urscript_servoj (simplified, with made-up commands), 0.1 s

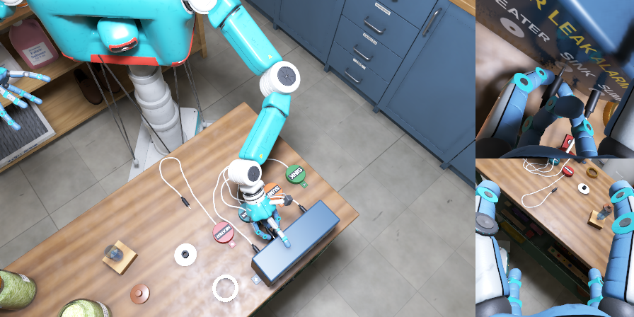R joints 38 54 -11 130 94 -71 111, 387 -142 328, 24 81 -54, 78 -49 -39, 126, tips 0 -73 123, 72 0 123, 0 72 123, -72 0 123. L joints 38 53 -40 77 25 -65 -108, 608 501 54, 54 40 -74, 57 47 68, 66, tips 0 97 106, 10 0 124, 0 17 79, -11 0 125. Torso joints 470. Base. Camera 885 437 1086, -44 -4 -90, -8 100 -1
right: servoj([0.6619, 0.9406, -0.1843, 2.2776, 1.6388, -1.2394, 1.9365])
right: rq_move(0)
right: set_thumb([0.000, -0.073, 0.123])
right: set_index([0.072, 0.000, 0.123])
right: set_middle([0.000, 0.072, 0.123])
right: set_ring([-0.072, 0.000, 0.123])
left: servoj([0.6711, 0.9198, -0.6996, 1.3408, 0.4293, -1.1318, -1.8936])
left: rq_move(121)
left: set_thumb([0.000, 0.097, 0.106])
left: set_index([0.010, 0.000, 0.124])
left: set_middle([0.000, 0.017, 0.079])
left: set_ring([-0.011, 0.000, 0.125])
set_torso([0.470])
set_base([0.000, 0.000, 0.0000])

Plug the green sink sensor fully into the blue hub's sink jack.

left: servoj([0.6765, 0.9170, -0.7006, 1.3260, 0.4318, -1.1243, -1.8995])
left: set_thumb([0.000, 0.098, 0.106])
left: set_index([-0.004, 0.000, 0.117])
left: set_ring([0.003, 0.000, 0.118])
set_base([0.000, 0.000, 0.0003])
